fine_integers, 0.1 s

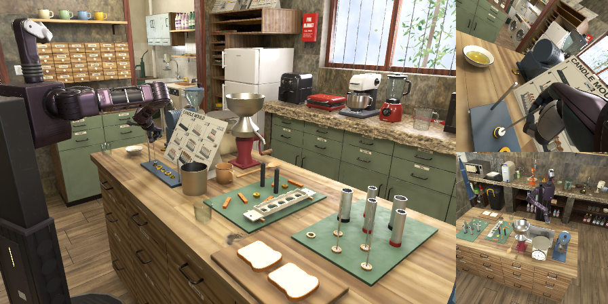R 549 -96 1042, 9 1 -100, 98 17 9, 0, tips 15 31 90, 16 44 92, 5 37 56, -8 35 50, -18 34 45. Base. Camera -650 -1177 1537, 83 45 -33, 47 -88 -1
54871,-9590,104208,19819,23594,1046,0,1460,3147,9049,1580,4403,9176,535,3749,5569,-823,3468,4985,-1808,3403,4466,0,0,0

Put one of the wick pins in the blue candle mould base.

54961,-9598,103841,19816,23605,1051,0,1501,3509,8885,1679,4067,9003,532,3754,5566,-830,3473,4982,-1785,3409,4451,-8,-3,-1
